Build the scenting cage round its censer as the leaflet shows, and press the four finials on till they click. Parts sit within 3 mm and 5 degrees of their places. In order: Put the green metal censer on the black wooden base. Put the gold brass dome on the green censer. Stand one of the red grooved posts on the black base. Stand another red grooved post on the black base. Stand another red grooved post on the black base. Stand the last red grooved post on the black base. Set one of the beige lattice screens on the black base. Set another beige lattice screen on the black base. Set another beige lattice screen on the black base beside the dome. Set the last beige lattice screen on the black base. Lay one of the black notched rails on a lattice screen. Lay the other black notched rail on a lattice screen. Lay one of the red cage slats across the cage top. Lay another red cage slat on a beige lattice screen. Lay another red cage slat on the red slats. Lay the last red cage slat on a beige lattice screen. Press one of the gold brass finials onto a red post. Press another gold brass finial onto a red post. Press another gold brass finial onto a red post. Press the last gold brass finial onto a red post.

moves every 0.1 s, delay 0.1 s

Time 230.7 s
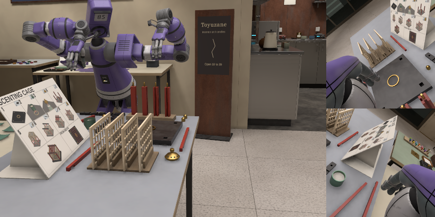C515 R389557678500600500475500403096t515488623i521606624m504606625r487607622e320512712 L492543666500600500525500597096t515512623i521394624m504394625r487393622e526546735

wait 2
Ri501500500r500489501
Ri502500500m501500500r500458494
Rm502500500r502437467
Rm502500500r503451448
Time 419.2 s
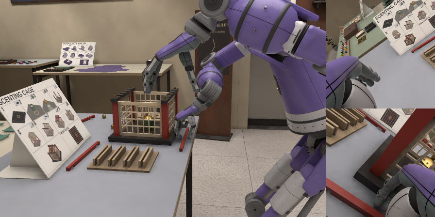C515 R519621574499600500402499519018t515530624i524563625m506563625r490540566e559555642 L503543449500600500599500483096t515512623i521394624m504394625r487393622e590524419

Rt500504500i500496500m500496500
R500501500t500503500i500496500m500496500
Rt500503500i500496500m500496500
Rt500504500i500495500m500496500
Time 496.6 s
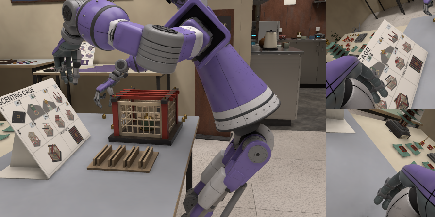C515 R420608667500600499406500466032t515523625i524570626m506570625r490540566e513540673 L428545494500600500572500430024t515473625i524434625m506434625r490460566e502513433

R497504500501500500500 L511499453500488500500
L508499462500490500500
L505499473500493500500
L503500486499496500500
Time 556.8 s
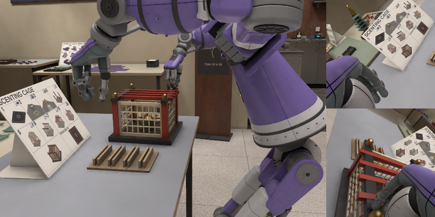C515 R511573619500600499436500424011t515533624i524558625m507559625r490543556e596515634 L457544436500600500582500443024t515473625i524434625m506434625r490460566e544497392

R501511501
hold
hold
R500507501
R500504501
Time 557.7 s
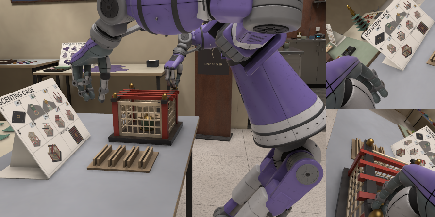C515 R511573619501600499436500423011t514533624i524558625m506559625r490543556e596515634 L457544437500600500582500443024t515473625i524434625m506434625r490460566e544497392

hold
hold
R500498500
R500496500
hold
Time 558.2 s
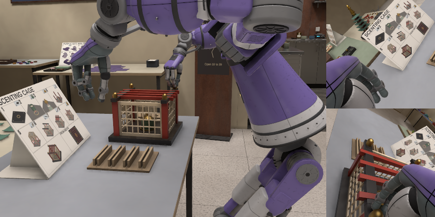C515 R511572619501600499436500423011t514533624i524558625m506559625r490543556e596515634 L457544437500600500582500443024t515473625i524434625m506434625r490460566e544497392

hold
Rt504525491m499488494r500500499
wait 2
R500501500
R500503500t502518494i498490497m500491496
Rt501506498i499496499m500497499
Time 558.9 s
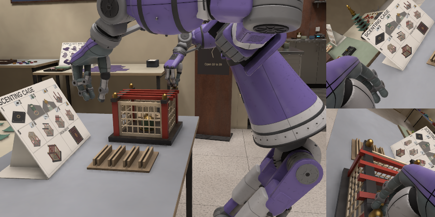C515 R511572619501600499436500423010t515533624i524559626m505559625r490543555e596515634 L457544437500600500582500443024t515473625i524434625m506434625r490460566e544497392

R500500500t500499500i500501500m500501500
Rt500499500m500501500
R500498500t500499500i500502500m500502500
R500490500t500498500i500502500m500502500e503504499
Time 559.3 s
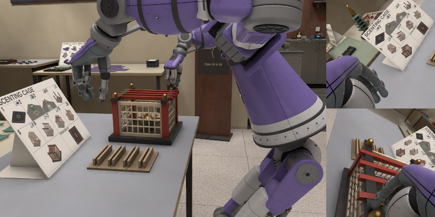C515 R511572619501600499436500423015t515531625i524561626m505561625r490543555e596515634 L457544437500600500582500443024t515473625i524434625m506434625r490460566e544497392

R500479500t500495500i500506500m500506500r500499502
R502471502500502500500t500492500i500509500m500509500r500499505
R504468504500505500500m501507500r500499506
R506467508500509501500t501497500r500499505
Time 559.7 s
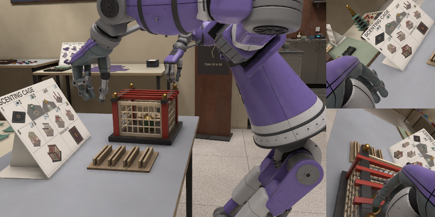C515 R512562620500600499433500426030t514524625i524569626m505569625r490542560e598515633 L457544437500600500582500443024t515473625i524434625m506434625r490460566e544498392

R509468512501512501500r500499505
R512472515501516500500r500499504
R513477516500517499500r500499503e518503491
R513481516499517500500e515502491
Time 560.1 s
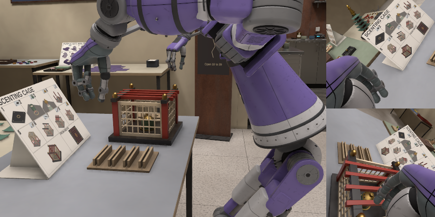C515 R517550625500600500419500441032t515523625i524571626m506570625r490540565e605515630 L457544436500600500582500443024t515473625i524434625m506434625r490460566e544497392

R511483515500516500500
R509488512500513500500
R507491508500509500500
R504496504
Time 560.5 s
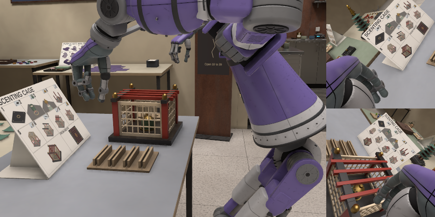C515 R521544630499600500410499457032t515523625i524571626m506570625r490540566e610515626 L457544436500600500582500443024t515473625i524434625m506434625r490460566e544497392

hold
hold
R504500506500502500500
R509500512500505500500
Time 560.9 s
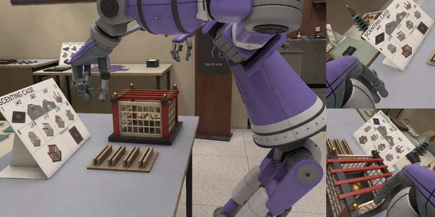C515 R522544632500600500409500459032t515523625i524571626m506570625r490540566e611515626 L457544437500600500582500443024t515473625i524434625m506434625r490460566e544497392

R517500520500509500500
R522500526500511500500
R524500529500512500500
R522500527500511500500e513503489
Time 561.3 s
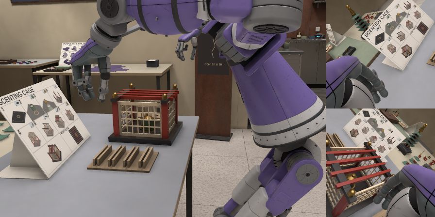C515 R531544642499600500404499474032t515523625i524571626m506570625r490540566e617515621 L457544437500600500582500443024t515473625i524434625m506434625r490460566e544497392

R518500522500509499500e508503493
R513500516501506499500
R506500509
R502500503500501500500
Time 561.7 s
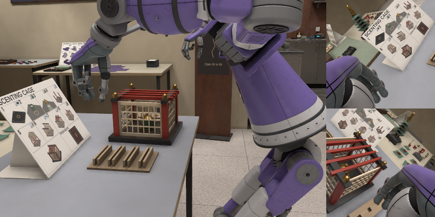C515 R536544648500600500402500481032t515523625i524571626m506570625r490540566e619516619 L457544436500600500582500443024t515473625i524434625m506434625r490460566e544497392

hold
hold
hold
hold
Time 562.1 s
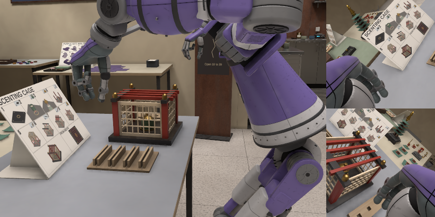C515 R536544648500600500402500481032t515523625i524571626m506570625r490540566e619516619 L457544437500600500582500443024t515473625i524434625m506434625r490460566e544497392

hold
hold
hold
hold
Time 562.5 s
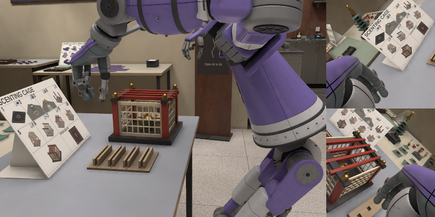C515 R536544648500600500402500481032t515523625i524571626m506570625r490540566e619516619 L457544437500600500582500443024t515473625i524434625m506434625r490460566e544497392

done
